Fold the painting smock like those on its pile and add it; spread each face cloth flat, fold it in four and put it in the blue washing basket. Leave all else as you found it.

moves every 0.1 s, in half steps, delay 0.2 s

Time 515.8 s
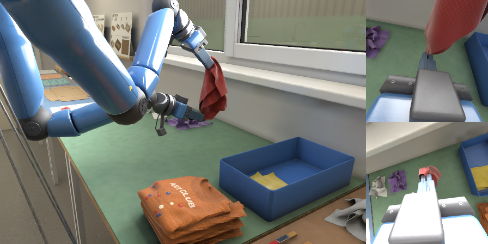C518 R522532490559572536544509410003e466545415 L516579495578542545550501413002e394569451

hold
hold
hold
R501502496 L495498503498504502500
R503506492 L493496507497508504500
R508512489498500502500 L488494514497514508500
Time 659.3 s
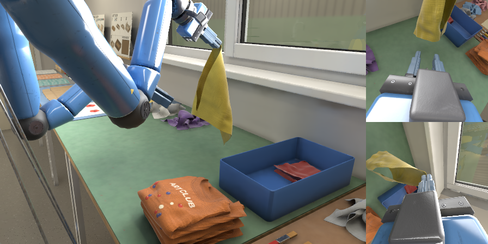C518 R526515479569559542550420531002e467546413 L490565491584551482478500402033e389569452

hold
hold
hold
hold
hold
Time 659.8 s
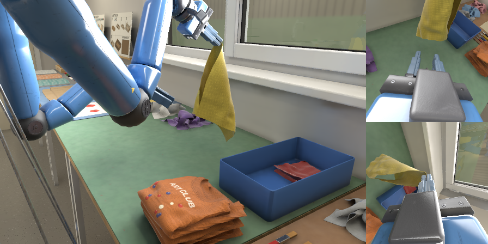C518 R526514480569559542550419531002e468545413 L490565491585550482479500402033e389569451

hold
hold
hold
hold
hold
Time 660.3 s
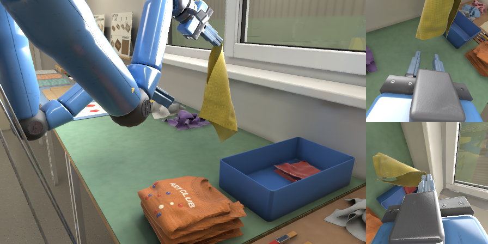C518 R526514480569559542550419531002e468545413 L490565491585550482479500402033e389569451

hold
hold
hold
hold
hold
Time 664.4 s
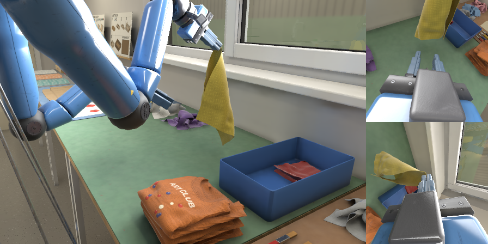C518 R526518479568561541552421532002e467547412 L489566491585550482479500402033e388569450

R491524493497500504500 L488520500
R487522490497500504500 L488522500
R486520488497500504500 L488522500
R484522485497500504500 L488522500
R482520485 L488522500
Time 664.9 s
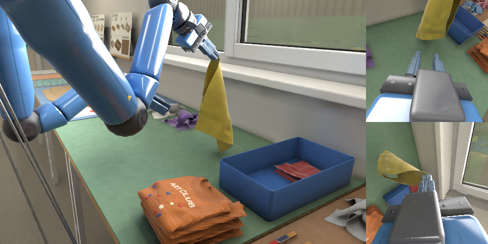C518 R524525477565565540555424534002e466550408 L487572491585550482479500402033e385569448

R480518483500500502500 L488522500
R482518483 L488522498
R480516483 L490520498
R480514483 L492516501
R478514483 L492514501
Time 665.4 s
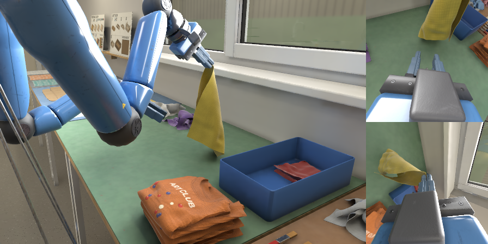C518 R520530473563566540556425535002e463554404 L484577491585550482479500402033e382569444

R478514485 L492512499
R484510487 L494510499502500500500
R489504490
R495502495
L500500500
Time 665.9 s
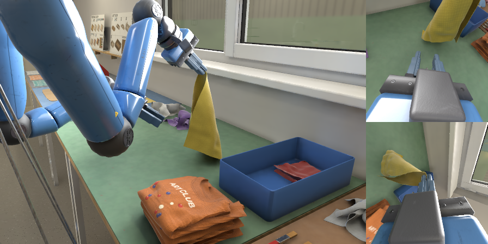C518 R514534469563566540556425535002e459558399 L481582491585550482479500402033e381569442

R500500500
hold
hold
hold
hold
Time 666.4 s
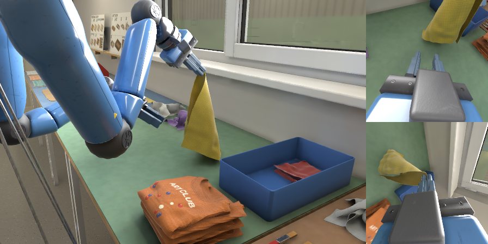C518 R513535468563567539556425535002e458558398 L481582491585550482479501402033e381569442

hold
hold
hold
hold
hold
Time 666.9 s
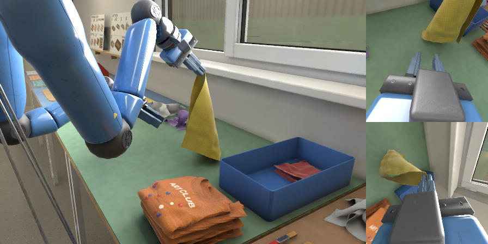C518 R513535468563567539556425535002e458558398 L481582491585550482479501402033e381569442

hold
hold
hold
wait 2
L499500492500502500497
L496500483500502500496
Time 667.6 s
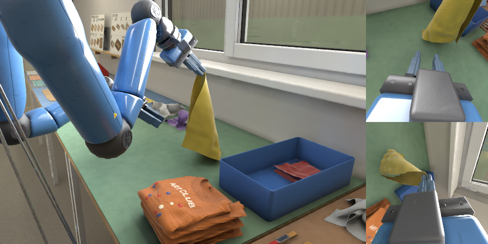C518 R513535468563567539556425535002e458558398 L481582491585550482479501402033e381569442

L496502471
L496502461
L497502453498502498497
L500502449498502498495
L505502452
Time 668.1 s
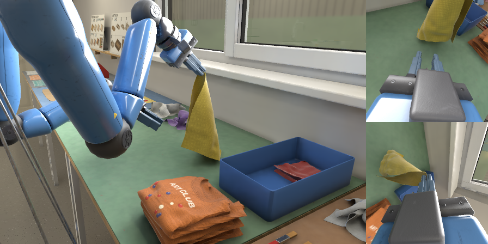C518 R513535468563567539556425535002e458558398 L480583484584550481478500402026e377568439

L511504457
L518506460
L526508462500502500500
L535510459
L541510460500500500497
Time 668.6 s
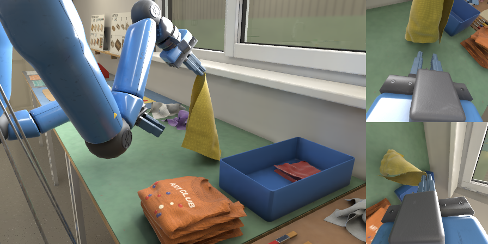C518 R513535468563567539556425535002e458558398 L484584471585550480477500403024e370567437

L538510461500500500497
L534512465
L526510474
L519504485
L507502493
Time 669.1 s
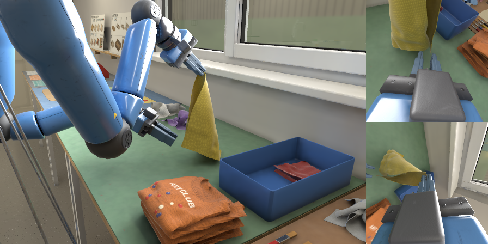C518 R513535468563567539556425535002e458558398 L494587461584550480477500403021e371567442

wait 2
L500498500
hold
L504500499
L507504497500500500497
L511506494
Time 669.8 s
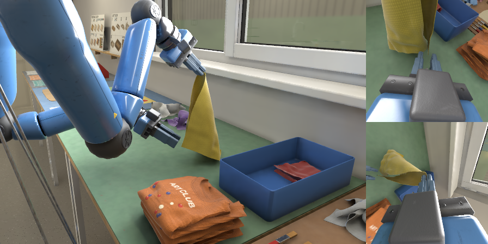C518 R513535468563567539556425535002e458558398 L495588460584550480477500403021e372568443

L515508492
L517508493
L515506492
L513506496
L509504497
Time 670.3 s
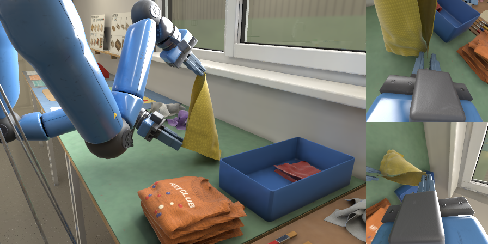C518 R513535468563567539556425535002e458558398 L499589458584550480477500403018e374568445

hold
L500500498
L500500500500500500492
L500500500
hold
hold
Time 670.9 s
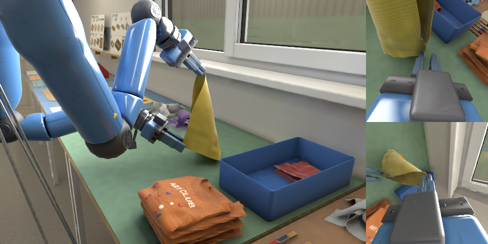C518 R513535468563567539556425535002e458558398 L501590457584550480477500403018e375568446

hold
hold
L500500500500500500497
hold
L500498500500500500495
hold
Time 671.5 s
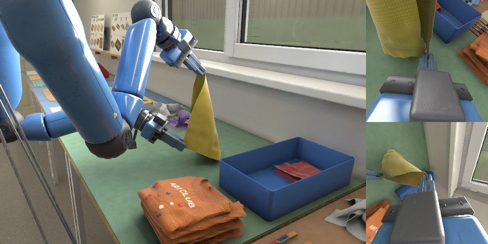C518 R513535468563567539556425535002e458558398 L501591457584550480477500403005e375568446

hold
hold
hold
hold
R502498500505508505500 L492494501
R504496501513516510500 L486488502
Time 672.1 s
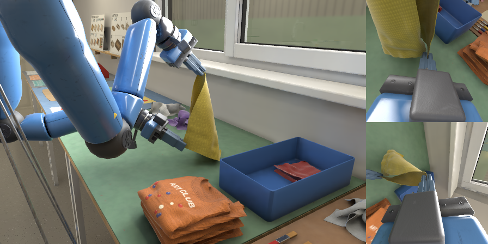C518 R513535468563567539556425535002e458558398 L501590457584550480477500403002e375568446

R504494501517518511500 L485486504
R504494499517518509500 L485486506
R506494499517518509500 L485486506502500500500
R506492499517518511500 L485486508
R506492501519518511500 L488486510502500500500
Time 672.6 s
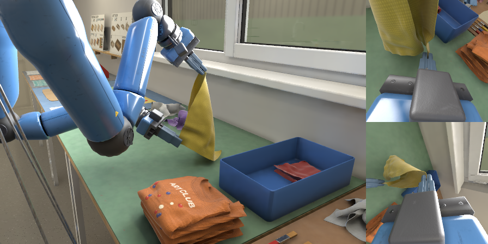C518 R514534468563567539565427519002e459557399 L498588458584550480477500403002e373568444

R506494501519520511500 L488486512504500501500
R506494499519520511500 L490486515
R506494499521520511500 L491488517502502502500
R508494501520520513500 L491488519504502503500
R508494501520522513500 L491488521506500501500
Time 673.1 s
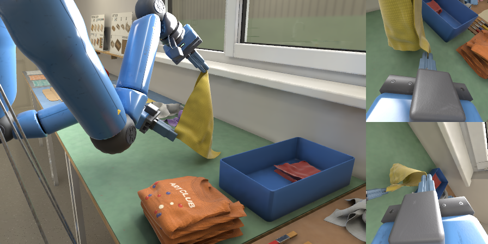C518 R516532468564567539574434491002e460556400 L494584462584551481476502403002e372568443

R506494501522522514500 L492488525508500501500
R506494501522522514500 L492486527508502503500
R508494499524524514500 L492484527510502503500
R508496499524526514500 L492484529512502504500
R508496499524524514500 L492484529512504504500
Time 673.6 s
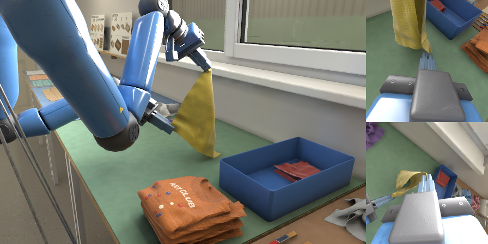C518 R518530468563567539577449463002e462555401 L491580468583554483475508404002e374568443

R508494501524524514500 L492482529512504504500
R508496501522524514500 L492482529513502506500
R506498501522524514500 L492482529513502506500
R506498499524524516500 L493480529514504504500
R508496499524524516500 L495480530516504504500
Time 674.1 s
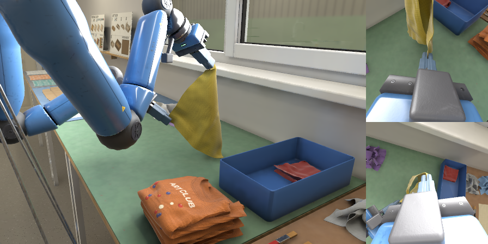C518 R521529468564566539571470436002e463555402 L489575477580559487471518406002e378569444

R508498499522524514500 L497482532517504505500
R508500499522524514500 L500480536517504507500
R508500501522522514500 L502478539517504507500
R508498501522522514500 L504478539519504507500
R508498501522524515500 L506478539519504507500
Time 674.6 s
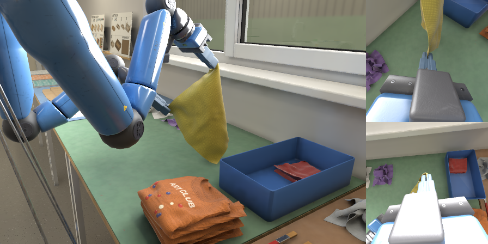C518 R523529468563567539556496417002e465554402 L488570486576564493467530411002e385569448

R508500501522524515500 L508478538519504505500
R506502499522524514500 L509478536519504505500
R506502499522524514500 L509476536519504507500
R508502499522524515500 L507474531519504507500
R508502501524524516500 L508474529521504507500
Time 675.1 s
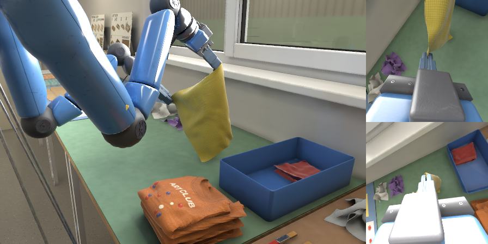C518 R525529469563567539534521408002e466554403 L490564497572569502461544419002e394569455

R508504501524524514500 L510474530521504507500
R508504499522524514500 L512472528521504505500
R508504499522524515500 L512472526521506505500
R506504499522526515500 L512472526521506507500
R506506501522526515500 L512472524519504507500
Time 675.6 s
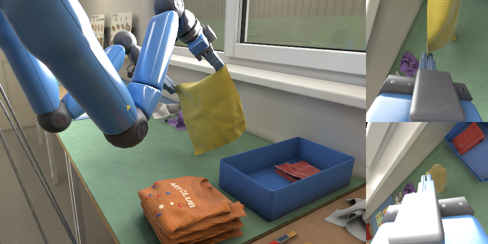C518 R527530469562567539508545411002e467554402 L493556505568572514455556431002e403567461

R508506501522524515500 L513472522519504507500
R508506499520522515500 L511472520517504507500
R506504499520522513500 L511474518516504504500
R506504499518522513500 L512476514516504504500
R506506501518522513500 L512476512516502504500
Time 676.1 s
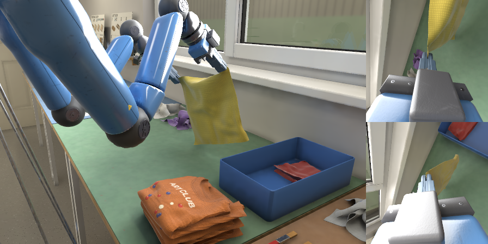C518 R529532469561569539481561423002e468553402 L496549511564573524448564444002e412564466

R506506501518520513500 L512476512514502504500
R506506499516520513500 L511476510512504504500
R506506499517520511500 L511476510512504504500
R506506501517520511500 L513478508512502504500
R504506501517518511500 L513478506512502502500
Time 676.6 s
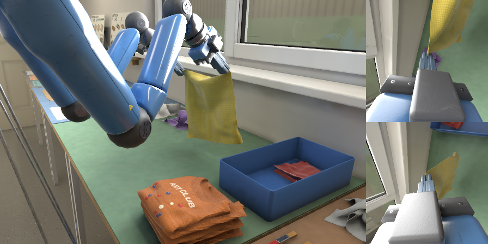C518 R531534469561570538458569440002e469553401 L500542515562572531443568454002e418561469

R504504499515518510500 L511480506510502502500
R506504499515518510500 L509480505508502503500
R506504501513516510500 L510480503508502503500
R502504500507510507500 L506488501
L502496500
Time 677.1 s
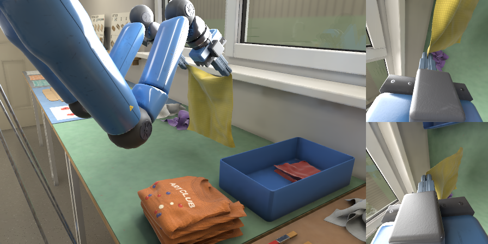C518 R533536469560570538442571460002e469553401 L503537517560571536440571461002e424558471

hold
hold
hold
hold
hold
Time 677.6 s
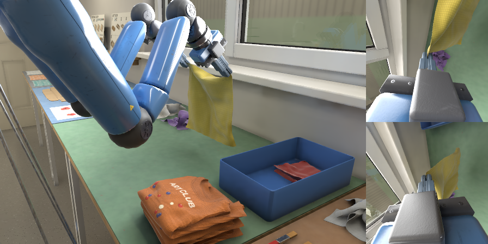C518 R533536469560571537440571463002e470553401 L504536517560571537440571463002e425557471

hold
hold
R500498500
hold
hold
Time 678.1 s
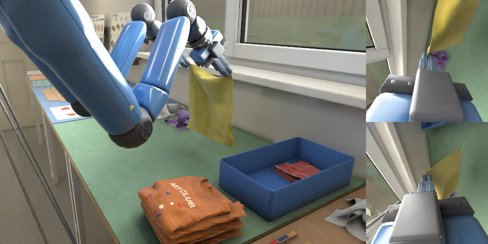C518 R533536469560571537440571463002e470553401 L504536517560571537440571463002e425557471

hold
hold
hold
hold
R498504498 L498504502
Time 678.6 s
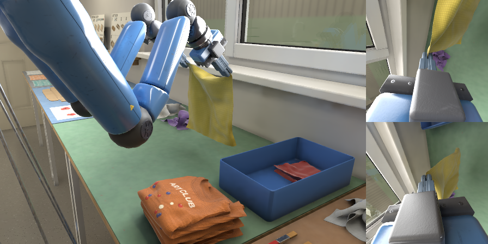C518 R533536469560571537440571463002e470553401 L504536517560571537440571463002e425557471

R498510498 L496510501
R498518498 L493518503
R499522496 L493522505
R497526495 L493526503
R495528495 L492528501
R491530495 L488530496
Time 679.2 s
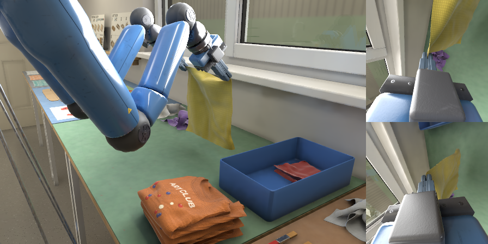C518 R533540469560571537440571463002e468555399 L503540518560571537440571462002e422559470

R487532492 L485532492
R482532487 L480532487
R474536484 L476534484
R469538481 L470538481
R467540479 L465540478
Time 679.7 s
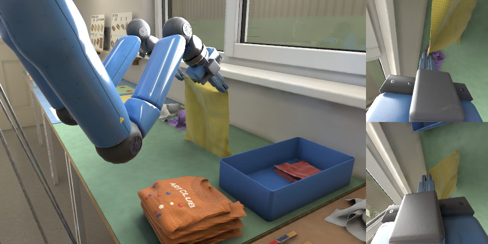C518 R530548467560571537440571463002e464559393 L499549516560571537440571463002e414563465

R463542478 L463542478
R461542476 L463542476
R463542476 L463542476
R465542478 L463542478
R465544478 L465544478
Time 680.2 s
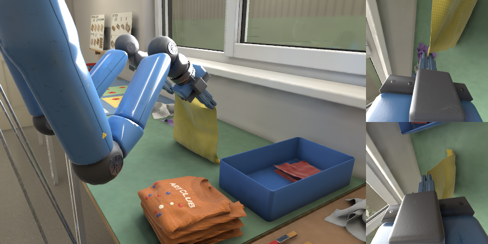C518 R520560461560571537440571463002e455565381 L490560510560571537440571463002e400568457

R465544478 L465544478500500502500
R463546476 L463546476
R461548476500502502500 L463548476500500502500
R461548476 L461546476500502502500
R461546476497500504500 L461546476497502504500
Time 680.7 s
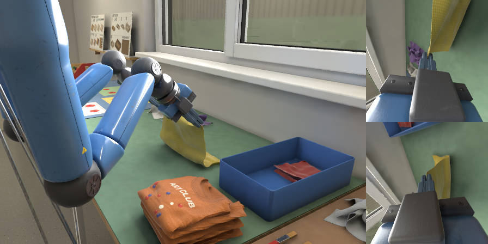C518 R510572455560571537440571463002e447568368 L480572504560571537440570462002e384569448

R461546476 L461546476497500504500
R461544476497500504500 L461544476
R461542476497500504500 L459540476499500504500
R461538476499500504500 L459538476497500504500
R459534476499500504500 L461536476
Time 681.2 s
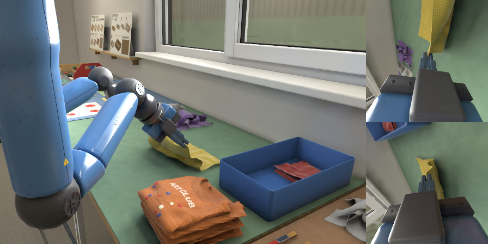C518 R499585448558573536438569462002e442569355 L469585497558573536438568462002e368567439

R459532476497500504500 L461534476500500502500
R462532474 L459530476499500504500
R462530474497500504500 L459528476497500504500
R463524478 L463524476
R465516480499500504500 L467516479500500502500
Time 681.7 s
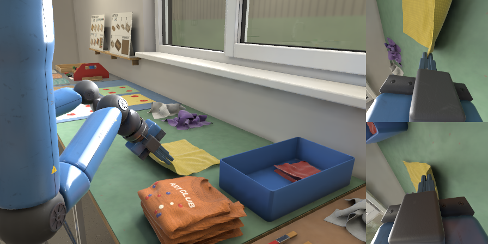C518 R488595441556575535436566461002e440568344 L457595491556575535436566461002e355562432

R469510481 L469510481499500504500
R470504481 L470504481
R472502482498500502500 L474502484498500502500
R476502486 L476502486
R481502489 L481502489
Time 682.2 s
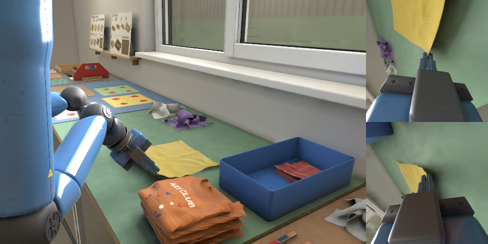C518 R479599435555576534435564460002e442567336 L448599485554577534434564460002e346557428

R487502492500500502500 L487502492
hold
L498500498
hold
hold
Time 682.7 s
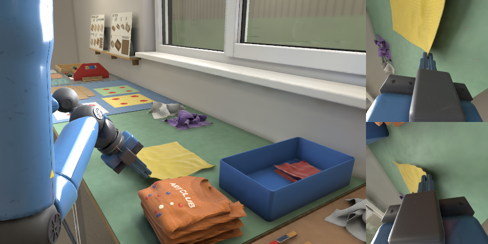C518 R474600432554577533434563459002e443566334 L444600482554577533434563459002e341554426

R501500496504498503500 L500500502500502502500
R499500494507496507500 L498500502
R498502490511496510500 L496500501500500502500
R498504488512494512500
R498502490512494512500 L496502499498500502500
